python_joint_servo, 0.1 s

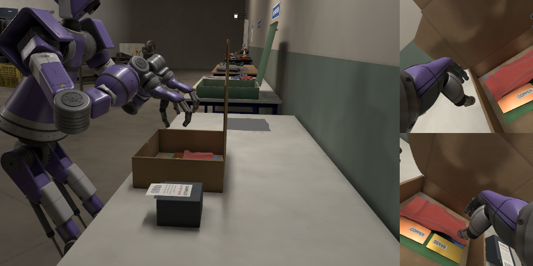R joints 66 42 -53 130 23 -94 63, 475 -116 987, 14 1 -99, 99 -1 14, 47, tips 15 16 124, 21 78 125, 4 78 126, -13 78 122. L joints 47 23 -29 130 9 -101 38, 475 114 987, 14 0 -99, -99 0 -14, 47, tips 15 -16 124, 21 -78 125, 4 -78 125, -13 -78 122. Torso joints 468. Base. Camera 666 -1251 1251, -9 96 -25, 99 10 1
right.servo_j([1.150, 0.728, -0.933, 2.274, 0.394, -1.639, 1.106])
right.gripper.move(0.047)
right.move_thumb(0.015, 0.016, 0.124)
right.move_index(0.021, 0.078, 0.125)
right.move_middle(0.004, 0.078, 0.126)
right.move_ring(-0.013, 0.078, 0.122)
left.servo_j([0.819, 0.406, -0.511, 2.271, 0.165, -1.766, 0.658])
left.gripper.move(0.047)
left.move_thumb(0.015, -0.016, 0.124)
left.move_index(0.021, -0.078, 0.125)
left.move_middle(0.004, -0.078, 0.125)
left.move_ring(-0.013, -0.078, 0.122)
torso.move(0.468)
base.move(0.000, 0.000, 0.000)

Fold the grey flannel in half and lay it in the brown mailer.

right.servo_j([1.150, 0.729, -0.933, 2.274, 0.394, -1.638, 1.106])
right.move_ring(-0.013, 0.078, 0.121)
left.servo_j([0.820, 0.405, -0.512, 2.270, 0.165, -1.766, 0.658])
left.move_middle(0.004, -0.077, 0.125)
base.move(0.003, 0.021, 0.000)
